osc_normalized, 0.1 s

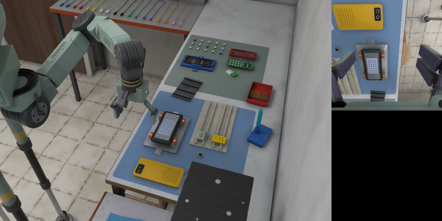R 568 -73 186, 0 0 -100, -86 50 0, 110. Base. Camera 534 -831 926, 13 72 -69, 98 -18 -1

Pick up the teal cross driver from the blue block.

[0.000, 0.000, 0.000, 0.000, 0.000, 0.000, -0.84, 0.047, -0.023, 0.003]
